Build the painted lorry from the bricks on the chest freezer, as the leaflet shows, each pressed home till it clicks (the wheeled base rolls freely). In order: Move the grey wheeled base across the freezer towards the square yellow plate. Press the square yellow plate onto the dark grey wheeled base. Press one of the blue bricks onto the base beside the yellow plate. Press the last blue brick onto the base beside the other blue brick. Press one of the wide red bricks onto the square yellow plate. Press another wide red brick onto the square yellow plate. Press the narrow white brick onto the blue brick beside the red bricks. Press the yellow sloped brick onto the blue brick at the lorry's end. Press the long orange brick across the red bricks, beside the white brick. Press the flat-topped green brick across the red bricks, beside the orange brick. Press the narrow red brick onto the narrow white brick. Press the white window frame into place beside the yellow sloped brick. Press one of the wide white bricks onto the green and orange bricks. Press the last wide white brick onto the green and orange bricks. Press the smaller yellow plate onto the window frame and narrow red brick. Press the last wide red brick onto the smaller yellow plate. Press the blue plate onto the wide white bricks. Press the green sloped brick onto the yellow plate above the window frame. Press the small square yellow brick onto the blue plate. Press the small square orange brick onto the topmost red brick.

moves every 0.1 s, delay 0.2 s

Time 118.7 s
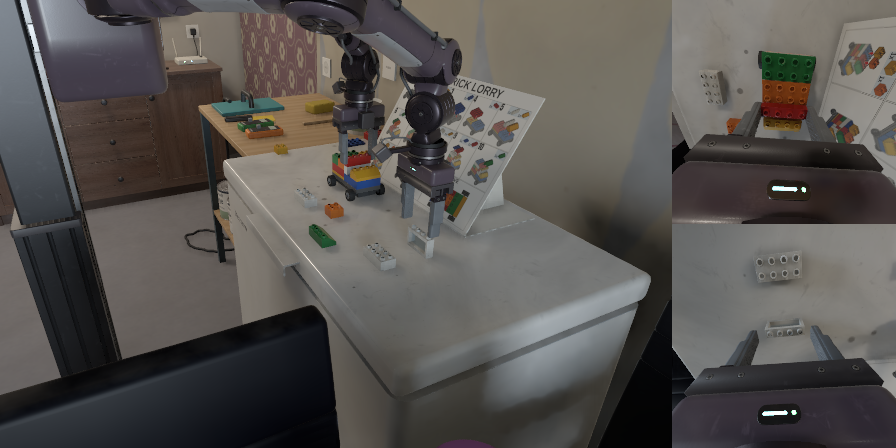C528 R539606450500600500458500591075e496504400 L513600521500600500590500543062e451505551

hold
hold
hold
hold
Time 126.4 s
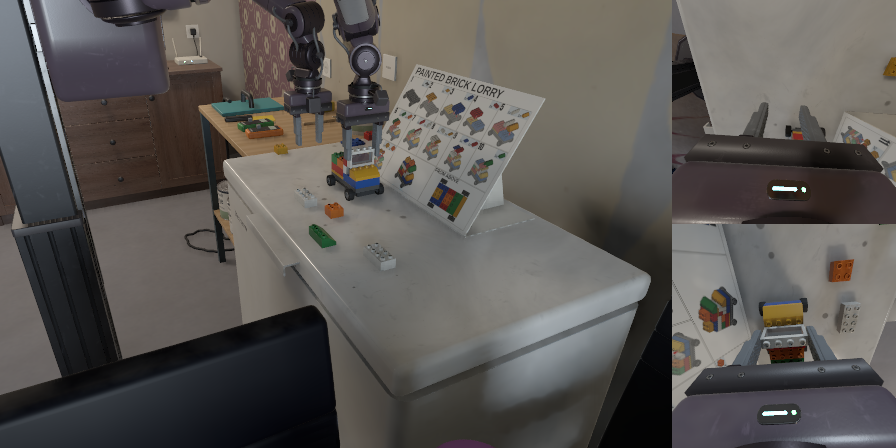C528 R515596517500600500410500456063e499496451 L483598550500600500591500542044e429496587

R499501499
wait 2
R498502500
R498503501
R498504501
R499505500
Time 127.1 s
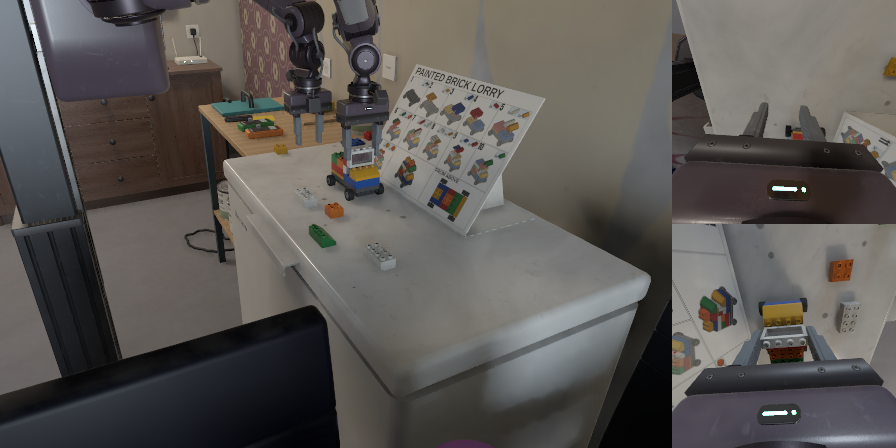C528 R515596517500600500410500456063e499496451 L483598550500600500591500542044e429496587

hold
R499502499
hold
hold
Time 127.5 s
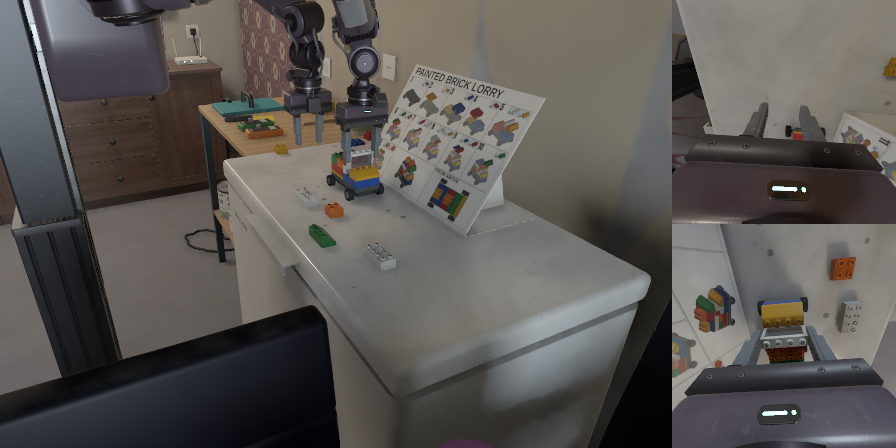C528 R515597518500600500410500456063e499497452 L483598550500600500591500542044e429496587

R499502499
R499504499
R500505499
R500505500
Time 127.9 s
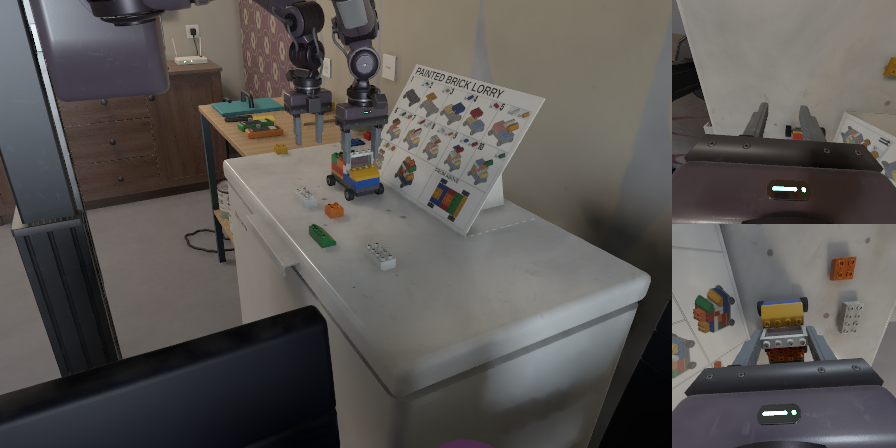C528 R515598518500600500410500456063e499497452 L483598550500600500591500542044e429496587

R499504500
R498503499
R498503499
hold
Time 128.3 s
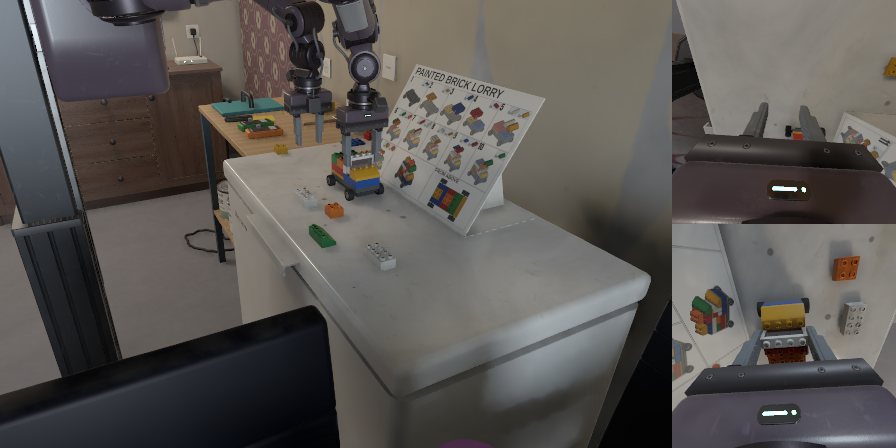C528 R515600518500600500410500456063e499499452 L483598550500600500591500542044e429496587

R499502499
R499503499
R499505499
R499508499
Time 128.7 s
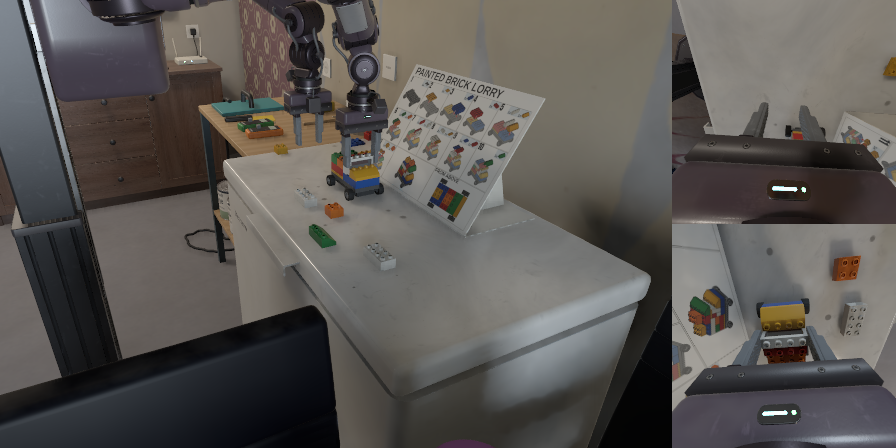C528 R515600518500600500410500456063e499499452 L483598550500600500591500542044e429496587

R499509499
R500510499
R500510498
R500511498
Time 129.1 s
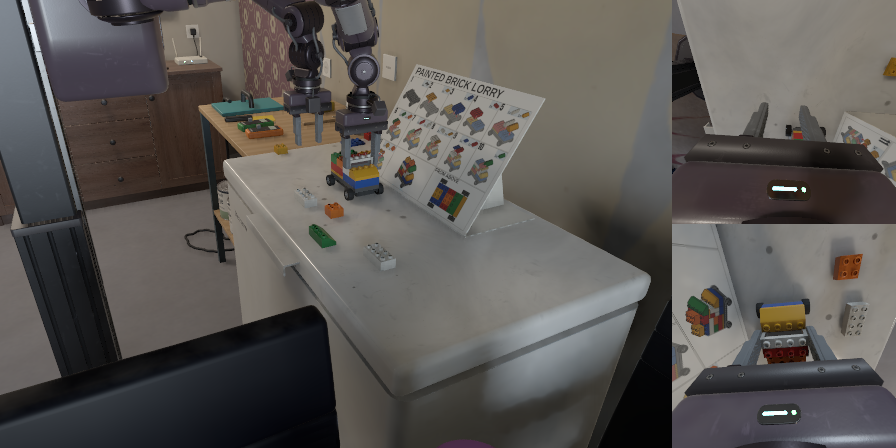C528 R515601518500600501410500456063e499500452 L483598550500600500591500542044e429496587

hold
hold
hold
R500507497
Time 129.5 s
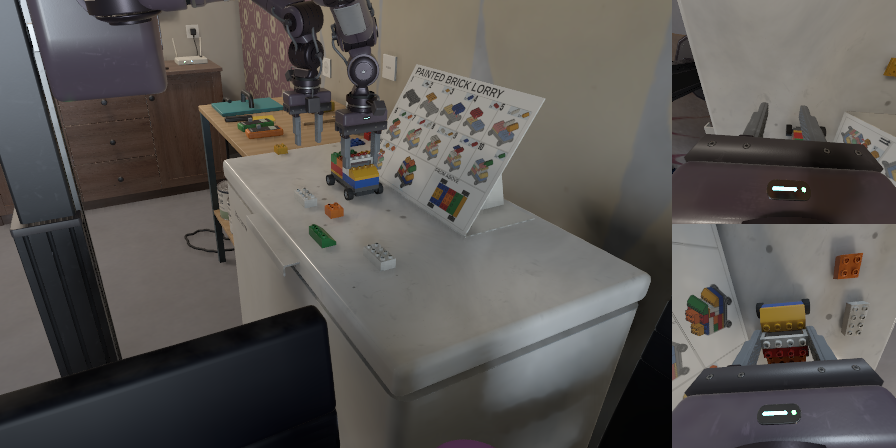C528 R515601518500600501410500456063e499500453 L483598550500600500591500542044e429496586

R500503497
R500502498
R499501498500500500513
hold
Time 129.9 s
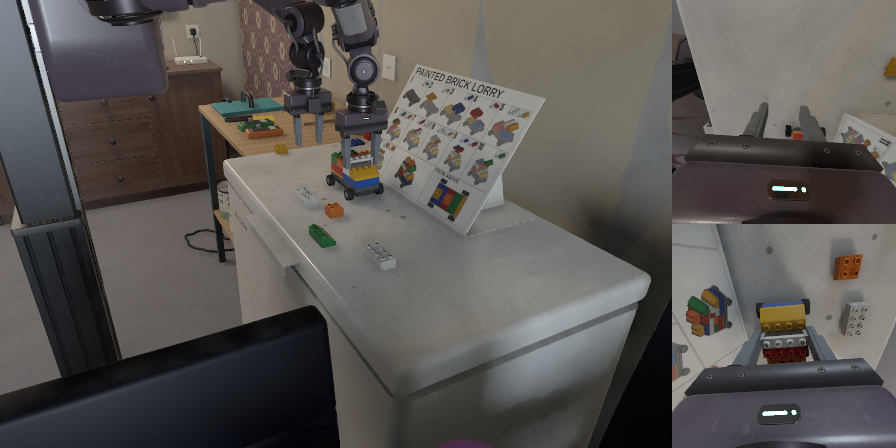C528 R515601518500600500410500456063e499500453 L484598550500600500591500542044e429496586

R499501499
hold
hold
hold
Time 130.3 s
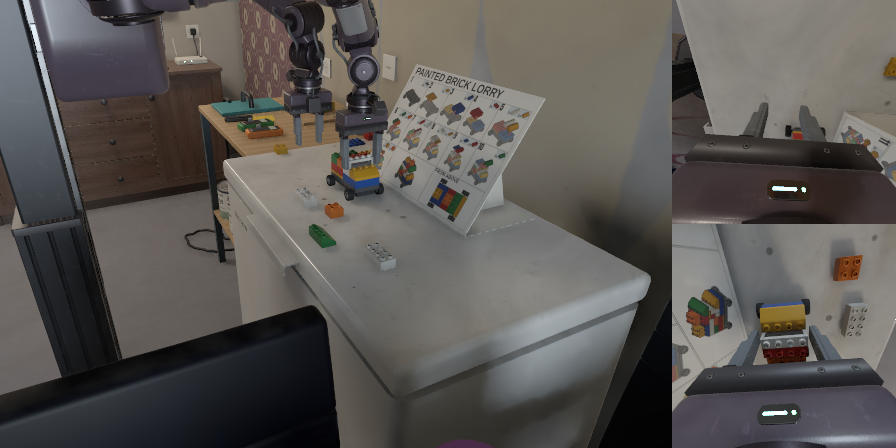C528 R515601518500600500410500456076e499500452 L483598550500600500591500542044e429496587

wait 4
R499496499e498493504
R499491499 L499501499
R499481499 L499502497
R499473498 L499505493
